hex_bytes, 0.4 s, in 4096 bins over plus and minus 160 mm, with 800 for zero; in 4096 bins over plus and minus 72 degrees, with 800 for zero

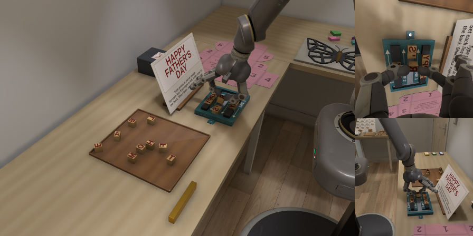R 162 630 906, -21 97 12, -84 -24 49, 16, tips 0 -22 158, 30 107 171, 0 18 161, -30 110 169. Camera 697, 0 63 78, 100 0 0

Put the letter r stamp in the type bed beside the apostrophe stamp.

7F37EE81E7FF8087F3FD9800800800800800800800800800800800800
